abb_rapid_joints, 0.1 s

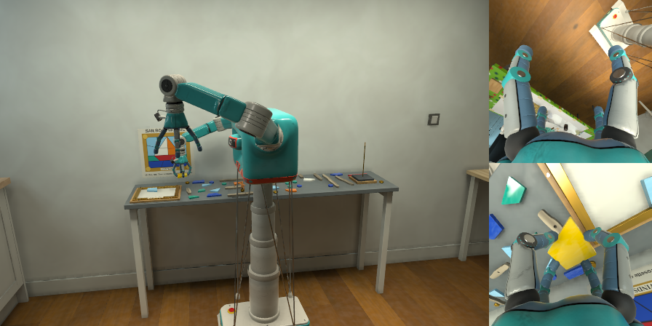R joints 31 79 -48 90 82 -73 99, 405 -522 116, -1 -1 -100, 15 -99 1, 52, tips 0 -33 123, 34 0 123, 0 33 123, -34 0 123. L joints 91 92 -62 100 -68 110 -57, 391 428 484, 0 0 -100, 0 -100 0, 126, tips 0 73 123, 73 0 123, 0 -73 123, -73 0 123. Torso joints 553. Base. Camera 355 1590 738, -16 -95 -26, -99 17 -2
T_ROB_R: MoveAbsJ [31.1,78.6,-47.6,90.3,81.6,-72.9,98.6], vmax, fine, tool0;
T_ROB_R: g_MoveTo 52.1;
T_ROB_R: Set_thumb [0.0,-32.8,123.0];
T_ROB_R: Set_index [34.1,0.0,123.0];
T_ROB_R: Set_middle [0.0,32.8,122.8];
T_ROB_R: Set_ring [-33.8,0.0,122.6];
T_ROB_L: MoveAbsJ [91.4,91.8,-62.4,99.7,-68.1,109.6,-56.7], vmax, fine, tool0;
T_ROB_L: g_MoveTo 126.1;
T_ROB_L: Set_thumb [0.0,72.7,123.1];
T_ROB_L: Set_index [72.8,0.0,123.1];
T_ROB_L: Set_middle [0.0,-72.8,123.1];
T_ROB_L: Set_ring [-72.8,0.0,123.1];
Set_torso [552.6];
Set_base [0.0,0.0,0.0];

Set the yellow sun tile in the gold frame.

T_ROB_R: MoveAbsJ [31.0,78.8,-47.5,90.6,81.6,-72.8,98.7], vmax, fine, tool0;
T_ROB_R: g_MoveTo 37.1;
T_ROB_R: Set_thumb [0.0,-23.7,120.2];
T_ROB_R: Set_index [19.1,-1.0,119.0];
T_ROB_R: Set_middle [0.0,17.9,118.3];
T_ROB_R: Set_ring [-19.8,-1.0,118.6];
T_ROB_L: MoveAbsJ [91.4,92.0,-62.4,99.9,-68.0,109.6,-56.7], vmax, fine, tool0;
Set_base [37.0,-0.2,0.3];
